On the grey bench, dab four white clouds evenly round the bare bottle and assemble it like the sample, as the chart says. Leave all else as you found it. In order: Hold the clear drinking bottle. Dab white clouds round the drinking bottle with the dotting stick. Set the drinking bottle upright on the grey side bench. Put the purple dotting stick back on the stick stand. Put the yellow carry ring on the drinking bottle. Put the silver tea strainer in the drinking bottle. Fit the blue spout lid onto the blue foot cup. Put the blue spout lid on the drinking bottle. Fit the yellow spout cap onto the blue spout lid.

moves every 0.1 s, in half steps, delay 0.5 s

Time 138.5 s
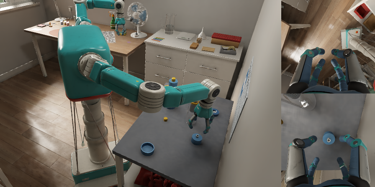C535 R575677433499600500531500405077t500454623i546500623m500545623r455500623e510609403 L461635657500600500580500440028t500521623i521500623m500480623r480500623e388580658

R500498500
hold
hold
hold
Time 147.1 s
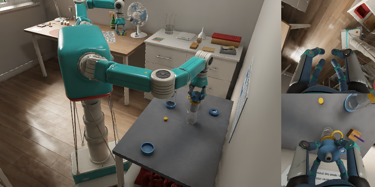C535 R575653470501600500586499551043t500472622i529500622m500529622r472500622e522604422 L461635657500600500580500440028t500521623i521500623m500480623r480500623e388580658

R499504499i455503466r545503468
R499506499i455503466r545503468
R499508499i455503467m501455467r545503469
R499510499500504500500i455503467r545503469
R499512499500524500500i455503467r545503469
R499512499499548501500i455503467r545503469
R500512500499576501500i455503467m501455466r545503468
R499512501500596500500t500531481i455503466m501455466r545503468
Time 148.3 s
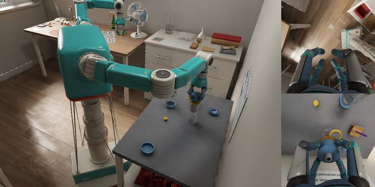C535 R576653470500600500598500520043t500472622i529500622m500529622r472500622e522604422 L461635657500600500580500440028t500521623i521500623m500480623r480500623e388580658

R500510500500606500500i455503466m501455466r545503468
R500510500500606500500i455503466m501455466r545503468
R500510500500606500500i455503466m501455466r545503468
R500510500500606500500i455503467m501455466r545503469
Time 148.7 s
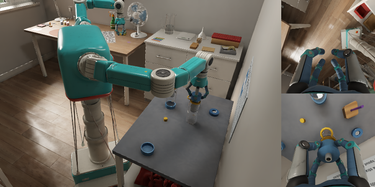C535 R575654470501600500585499447043t500472622i529500622m500529622r472500622e522603422 L461635657500600500580500440028t500521623i521500623m500480623r480500623e388580658

R500510500500608500500i455503466m501455466r545503468
R501510499500606500500i455503467r545503469
R500510497500606500500i455503467r545503469
R500510497500606500500i455503467r545503469
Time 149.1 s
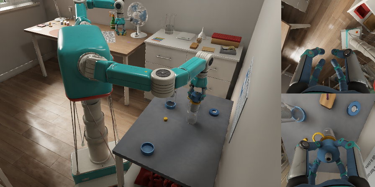C535 R576654471501600500524500403043t500472622i529500622m500529622r472500622e522604422 L461635657500600500580500440028t500521623i521500623m500480623r480500623e388580658

R500510497499606501500i455503467r545503469
R500510497499608501500i455503466r545503468
R500510497500608500500i455503467r545503469
R500510497500606500500i455503467r544503469
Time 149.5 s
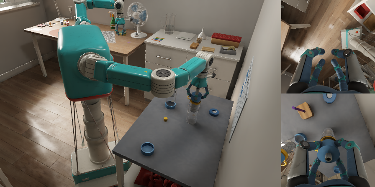C535 R576654471501600500449501414043t500472622i529500622m500529622r472500622e522604422 L461635657500600500580500440028t500521623i521500623m500480623r480500623e388580658

R500510497499606501500i455503467r544503469
R500510497499606501500i455503467r545503469e500496500
R500510497497608500500i455503467r544503469
R497510497499608501500t500531482i455503467r544503469
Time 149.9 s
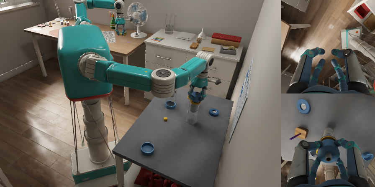C535 R576654470500600501403501475043t500472622i529500622m500529622r472500622e522604422 L461635657500600500580500440028t500521623i521500623m500480623r480500623e388580658

R497510497500606500500i455503467r544503469
R497510497500606500500i455503467r544503469
R499510499499606501500i455503467r544503469
R499510499499606501500i455503467r545503469
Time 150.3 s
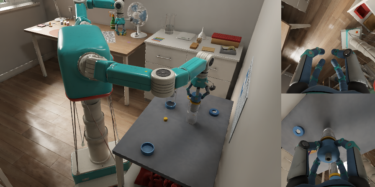C535 R576654470500600500413500549043t500472622i529500622m500529622r472500622e522603422 L461635657500600500580500440028t500521623i521500623m500480623r480500623e388580658

R499510499500606500500i455503467r544503469
R497510497500602500500i455503467r544503469
R499510499499574501500i455503467r544503469
R499510499499544501500i455503467r544503469
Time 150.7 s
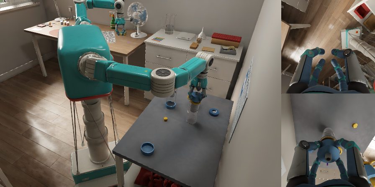C535 R576654470500600500482500598043t500472622i529500622m500529622r472500622e522603422 L461635657500600500580500440028t500521623i521500623m500480623r480500623e388580658

R499510499500528500500i455503467r544503469
R497510500500526500500i455503467r544503469e499480501 Le501500499
R499508499499522501500i455503467r544504469e497458503
R500508497500512503500i455503467r544504469e499468504
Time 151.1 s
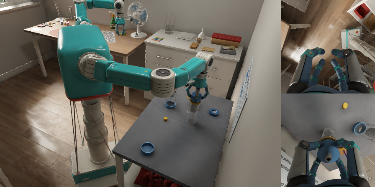C535 R576654470501600500539500592043t500472622i529500622m500529622r472500622e522603422 L461635657500600500580500440028t500521623i521500623m500480623r480500623e388580658

Ri455503467r545504469
Ri455503467r544504469
Ri455503467r544504469
R499504499i455503467r544504469
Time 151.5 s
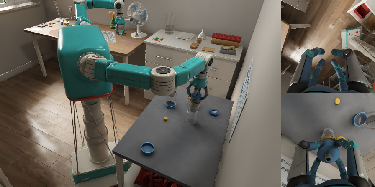C535 R576654470500600500556500583043t500472622i529500622m500529622r472500622e522598422 L461634657500600500580500440028t500521623i521500623m500480623r480500623e388580658

R499494499i455503466r544504469
R497480497500496500500i455503466r544504469
R493460493500488500500i455503466r544504469
R484450488501472499500i455503466m501454465r544504469
R467458476500448500500i455503466r544504469
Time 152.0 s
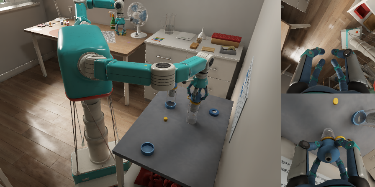C535 R576654470500600500557500582043t500472622i529500622m500529622r472500622e522596422 L461635657500600500580500440028t500521623i521500623m500480623r480500623e388580658

R456472465500428500500i455503466m501455466r544504469
R454482461500414500500i455503466r544504469
R456488462500408500500i455504466r544504469
R457490467501404501500i455504466r544504469
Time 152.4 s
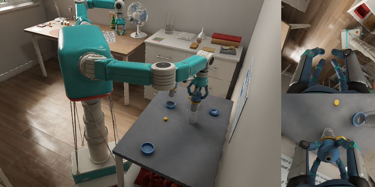C535 R575650469500600500551500586043t500472622i529500622m500529622r472500622e521594420 L461635657500600500580500440028t500521623i521500623m500480623r480500623e388580658

R460490469501404501500i455504466r544504469
R464494471500404500500i455504466r544504469
R466494472500404500500i455504466r544504469
R466494472500404500500i455504466r544504469
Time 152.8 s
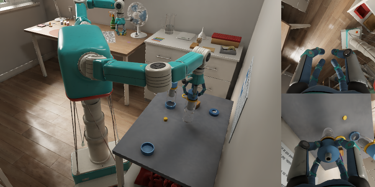C535 R565645461500600500490500599043t500472622i529500622m500529622r472500622e514591410 L461635657500600500580500440028t500521623i521500623m500480623r480500623e388580658

R467492474501404501500i455504466r544504469
R467494474500404503500i455504466r544504469e471486478
R469494475500404500500i455504466r544504469
R470492476500404500500i455504466r544504469
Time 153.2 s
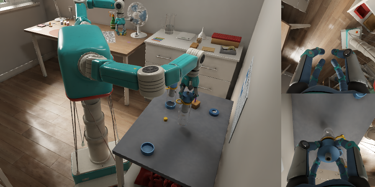C535 R558644455500600500433500575043t500472622i529500622m500529622r472500622e508591402 L461635657500600500580500440028t500521623i521500623m500480623r480500623e388580658

R469494475500404500500i455504466r544504469
R469494475501404501500i455504466r544504469
R470494476501404501500i455504466r544504469
R470492476501402499500t500530482i455504466r544504469
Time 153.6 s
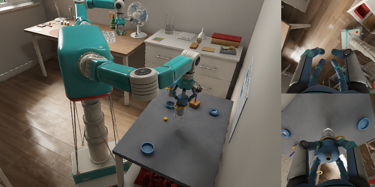C535 R550644449500600500400500504043t500472622i529500622m500529622r472500622e501588397 L461635657500600500580500440028t500521623i521500623m500480623r480500623e388580658

R470494476501404499500i455504466r544504469
R469494475500404500500i455504466m500454465r544504469
R469494475501404501500i455504466r544504469
R469492475501404501500i455504466r544504469
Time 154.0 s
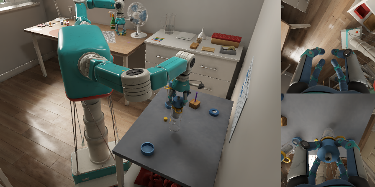C535 R545643445500600500416500445043t500472622i529500622m500529622r472500622e494587392 L461635657500600500580500440028t500521623i521500623m500480623r480500623e388580658

R469494475500404500500i455504466r544504469
R467494474500402500500i455504466r544504469
R466494472500402500500i455504466r544504469
R466492472501404501500i455504466r544504469
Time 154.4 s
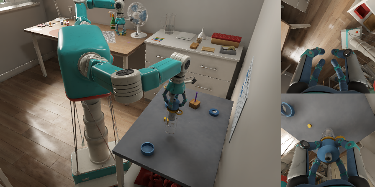C535 R538643439500600500473500404043t500472622i529500622m500529622r472500622e487585388 L461635657500600500580500440028t500521623i521500623m500480623r480500623e388580658

R464492471501404501500i455504466r544504469
R463492469501404499500i455504466r544504469
R460494467501404499500i455504466r544504469e442486491
R457494464500406500500i455504466r544504469
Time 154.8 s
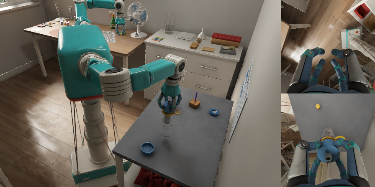C535 R532642434500600500542500409043t500472622i529500622m500529622r472500622e478581385 L461635657500600500580500440028t500521623i521500623m500480623r480500623e388580658

R456492462500414500500i455504466r544504469
R456492465500428500500i455504466r544504469
R461492471500444500500i455504466r544504469
R471494478500462500500i455504466r544504469
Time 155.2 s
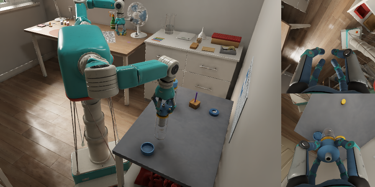C535 R524642427500600500591500459043t500472622i529500622m500529622r472500622e466577384 L461635657500600500580500440028t500521623i521500623m500480623r480500623e388580658

R481496485499478501500i455504466r544504469
Ri455504466r544504469
R499496499500498500500i455504466r544504469
Ri455504466r544504469
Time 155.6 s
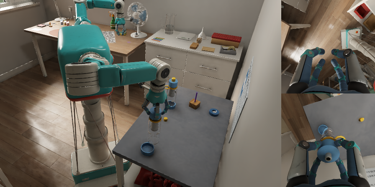C535 R514641419500600500598500520043t500472622i529500622m500529622r472500622e453575383 L461635657500600500580500440028t500521623i521500623m500480623r480500623e388580658

Ri455504466r544504469
Ri455504466r544504469
Ri455504466r544504469
Ri455504466r544504469
